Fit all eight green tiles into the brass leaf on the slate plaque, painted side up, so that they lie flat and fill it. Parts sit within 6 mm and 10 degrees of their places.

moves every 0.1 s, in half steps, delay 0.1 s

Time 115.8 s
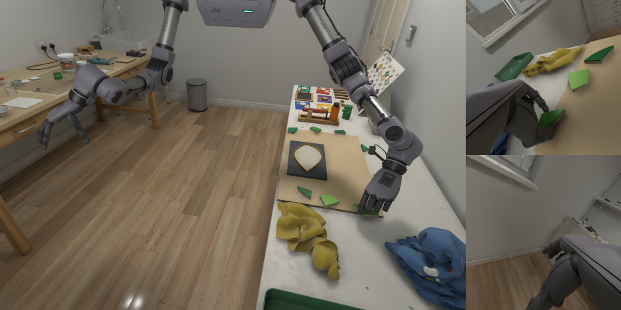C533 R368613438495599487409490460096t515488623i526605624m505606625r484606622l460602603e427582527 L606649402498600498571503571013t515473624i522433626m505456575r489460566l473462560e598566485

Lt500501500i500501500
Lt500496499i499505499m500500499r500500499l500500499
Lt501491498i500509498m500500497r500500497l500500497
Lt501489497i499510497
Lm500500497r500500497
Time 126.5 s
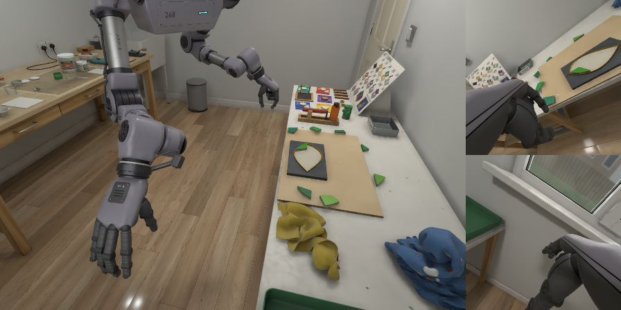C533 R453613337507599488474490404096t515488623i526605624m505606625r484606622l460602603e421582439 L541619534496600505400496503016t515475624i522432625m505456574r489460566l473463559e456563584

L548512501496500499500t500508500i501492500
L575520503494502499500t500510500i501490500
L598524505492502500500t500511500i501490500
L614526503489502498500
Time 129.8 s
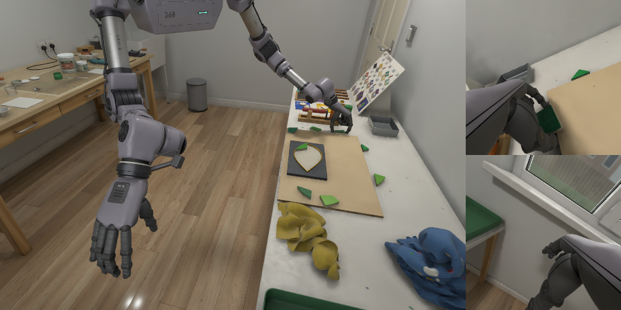C533 R453613337507599488474490404096t515488623i526605624m505606625r484606622l460602603e421582439 L630651536499598481400500507030t515485624i523422626m505456574r489460566l473463559e539570580

hold
Lt500499500i500502500
Lt501494499i500505499m500500498r500500499l500500499
Lt501490498i499510498m500500497r500500497l500500497
L500498500m500500497
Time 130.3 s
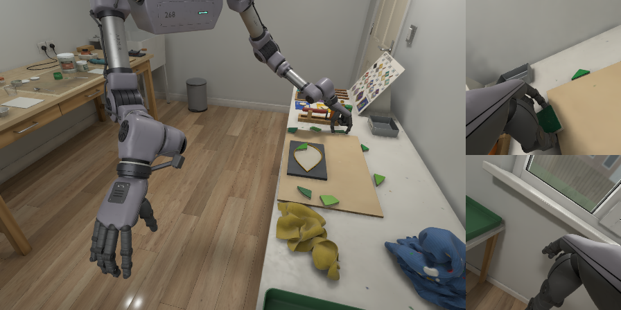C533 R453613337507599488474490404096t515488623i526605624m505606625r484606622l460602603e421582439 L630651536499598481400500507028t515484624i523425625m505456573r489460565l473463558e539570580

L500494500t501490499i499510498m500500497r500500497
L500490500t501491500i499509499m500500497r500500497l500500498
L500484500t501492500m500500497l500500498
L498476499i499508499m500500497r500500497l500500498
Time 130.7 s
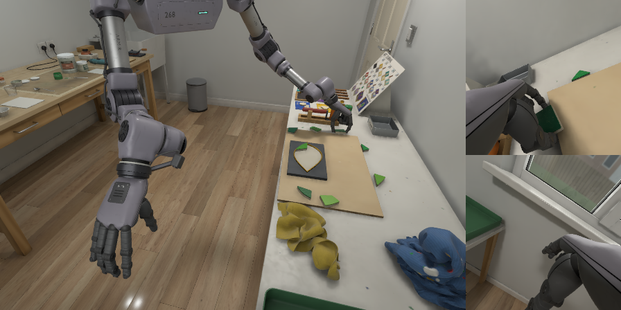C533 R453613337507599488474490404096t515488623i526605624m505606625r484606622l460602603e421582439 L630649536499598481400500507028t514484625i523425626m505456569r489460561l473463555e540569582

L487456491m500500497r500499497l500499498
L476442477502500500500m500500497l500499498
L452452456504502499500t501492499i499507499m500500497r500499498
L429472435506504499500
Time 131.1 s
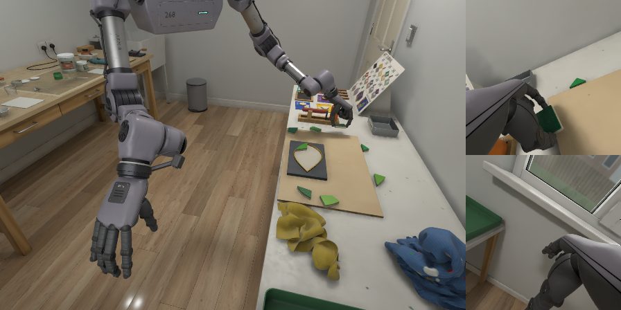C533 R454613337507599488474491404096t515488623i526605624m505606625r484606622l460602603e421582439 L625638531500598483400501507028t514484625i523425626m505456565r488459558l473462553e539565589

L413492422508504500500m500499499r500499499l500499499
L408498417508502500500
L408500415508504498500t502493499l500499499
L405500414508504498500
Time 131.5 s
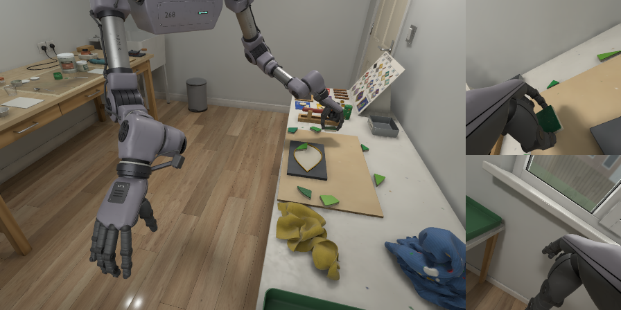C533 R454613337507599488474490404096t515488623i526605624m505606625r484606622l460602603e421582439 L606637514500599489400502510028t514484624i523425626m505455564r488458557l472461552e525577580

L405500414510504500500
L405500412510504500500
L407502413508504498500
L410504419508502498500
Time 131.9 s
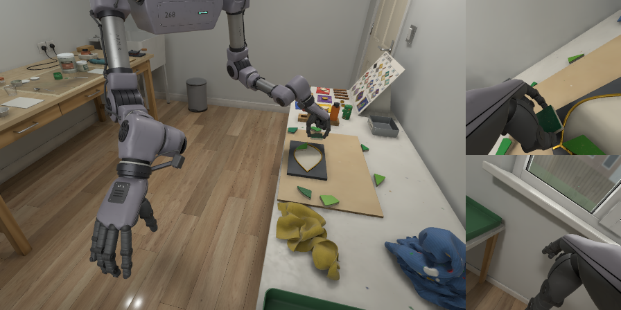C533 R453612337507599488474490404096t515488623i526605624m505606625r484606622l460602603e421582439 L586637496502600495401502512028t515484624i523425626m505455564r488458557l472461552e503588559

L421506428508502500500
L441510444
L466516469502502500500
L485520487
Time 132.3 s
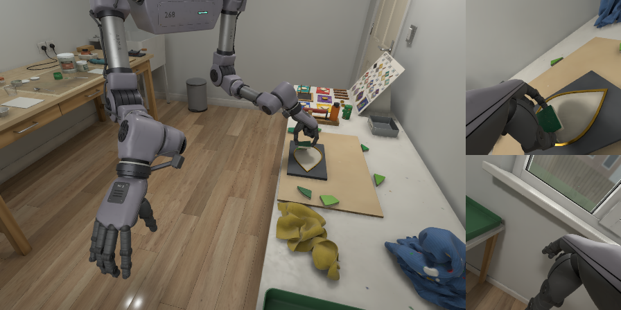C533 R453613337507599488474490404096t515488623i526605624m505606625r484606622l460602603e421582439 L573639484502600500401502513028t515484624i523425626m505455564r488458557l472461552e489589544

L497514497
L502508500
hold
hold
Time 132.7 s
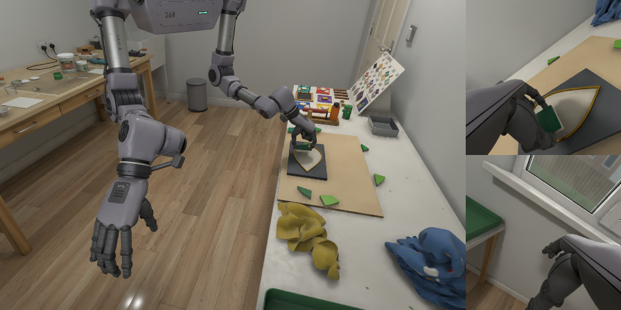C533 R453613337507599488474490404096t515488623i526605624m505606625r484606622l460602603e421582439 L573642483502600500401502514028t515484624i523425626m505455564r488458557l472461552e489589544

hold
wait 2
L498506499505500497500
L498512499509498496500
L497514497
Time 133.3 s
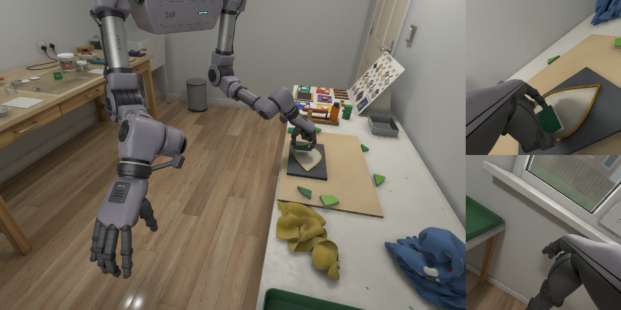C533 R453613337507599488474490404096t515488623i526605624m505606625r484606622l460602603e421582439 L572643483504600503401503513028t515484624i523425626m505455564r488458557l472461552e488588542

L500514498
L500510502
L500506502
L502506500502500508500t500492499
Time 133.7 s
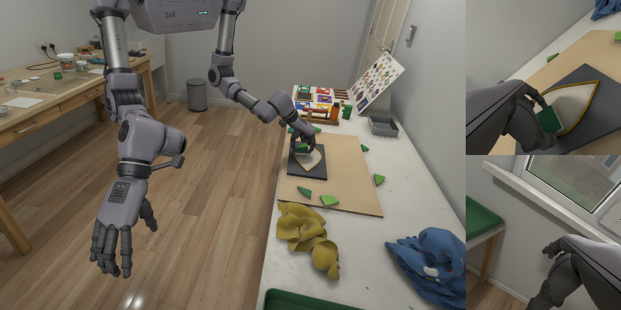C533 R453613337507599488474490404096t515488623i526605624m505606625r484606622l460602603e421582439 L573645483504600503401503513028t515484624i523425626m505455564r488458557l472461552e489589542

L504506499505500513500
L506502499505500513500
L502502500503500512500
L499502502
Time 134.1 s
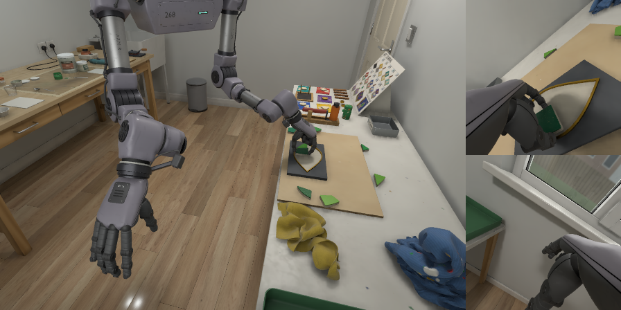C533 R453613337507599488474490404096t515488623i526605624m505606625r484606622l460602603e421582439 L573646483495600506401494513028t514484624i523425626m505455564r488458557l472461552e493589540

L499500504500500500500
L499500502
L500500498500500500500t501494499i500505499
L500500498t500498500i500502500
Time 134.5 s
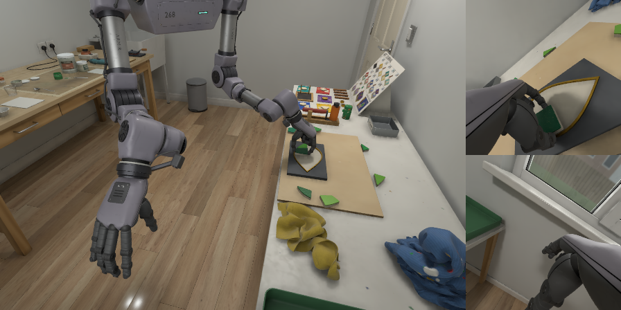C533 R453613337507599488474490404096t515488623i526605624m505606625r484606622l460602603e421582439 L573646484495600506401494513028t514484624i523425626m505455564r488458557l472461552e493589541

Lt500501500i500499500
hold
Lt500501500i500499500
Lt500501500i500499500
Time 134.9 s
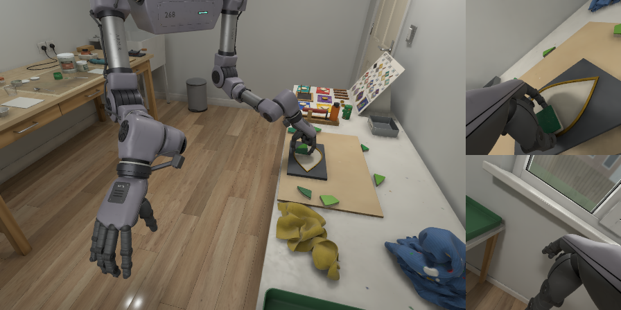C533 R453613337507599488474490404096t515488623i526605624m505606625r484606622l460602603e421582439 L573646484494600506401494513030t514485624i523423626m505455564r488458557l472461552e493589541

Lt500503500i500497500
hold
Lt500501500m500501504r500501503l500501503
Lt501500500m500500506r500501505l500501505
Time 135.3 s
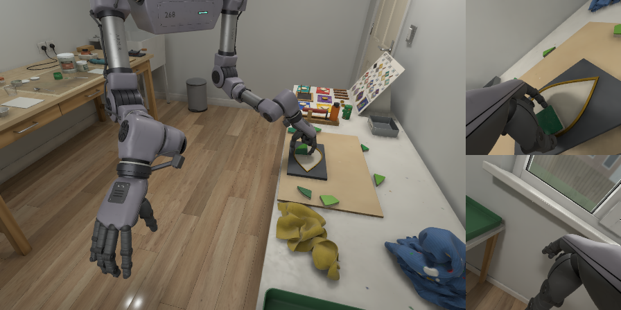C533 R453613337507599488474490404096t515488623i526605624m505606625r484606622l460602603e421582439 L573646484494600506401494513034t514487624i523421626m505456565r488458558l472461552e493589541

Lm500500506r500502506
Lm500500506r500501505l500501504
Lm500501504r500501504l500501503
hold
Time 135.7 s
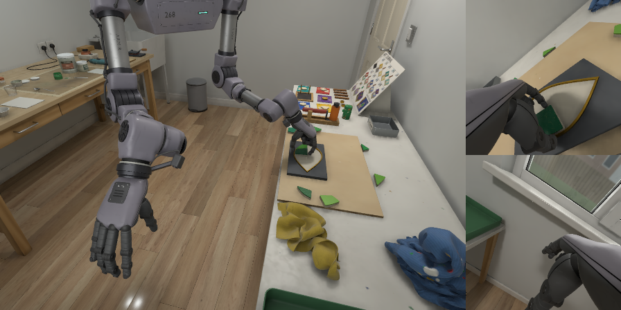C533 R453613337507599488474490404096t515488623i526605624m505606625r484606622l460602603e421582439 L573646484494600506401494513034t515487624i523421626m505456573r489460564l473462558e493589541

hold
L500496500m500500501r500500501l500500501
L500490500
L500484500
L500480500
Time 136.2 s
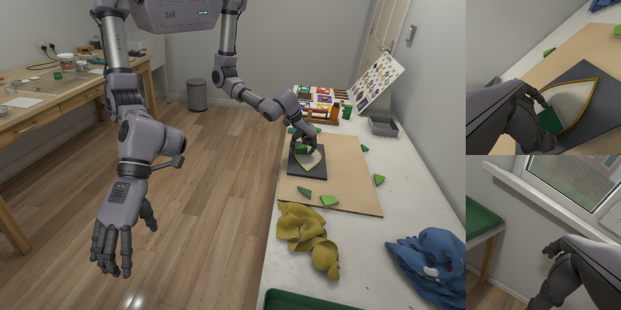C533 R453613337507599488474490404096t515488623i526605624m505606625r484606622l460602603e421582439 L573645484494600506401494513033t515487624i523421626m505457574r489460566l473463559e492589541

L500482500
L501486496500502500500
L501480479500510500500
L504474456500522498500
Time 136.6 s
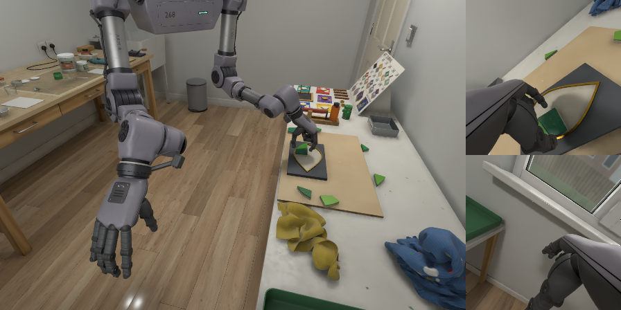C533 R453613337507599488474490404096t515488623i526605624m505606625r484606622l460602603e421582439 L573641483495600507401494514033t515487624i523421626m505457574r489460566l473463560e492589539

L509478426498536499500
L512486405498546499500
L513492390495554497500
L512498386495556497500
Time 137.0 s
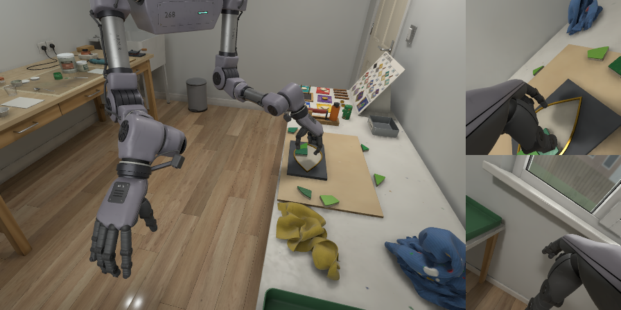C533 R454613337507599488474490404096t515488623i526605624m505606625r484606622l460602603e421582439 L575637466498600506409495541033t515487624i523421626m505457574r489460566l473463560e496588528

L513500384493556498500
L515498383494556499500
L514500386494556499500
L514502386494556499500
